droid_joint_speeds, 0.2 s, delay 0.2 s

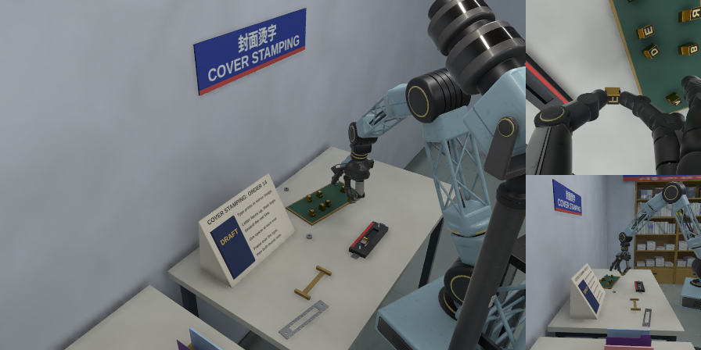R joints -17 21 -28 115 16 43 -6, 645 -60 99, 9 0 -100, 97 -24 8, 13, tips 0 -20 176, 30 100 174, 0 17 178, -30 99 174. Torso joints 404. Base. Camera -398 897 1067, 74 -41 -53, -49 -87 -2

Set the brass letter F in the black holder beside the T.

[0.03, -0.44, 0.18, 0.58, -0.16, -0.18, -0.71, 1.00, 0.000, 0.000, 0.000, 0.000, 0.000, 0.000, 0.000, 0.000, 0.000, 0.000, 0.000, 0.000, 0.000, 0.000, 0.000, 0.00]
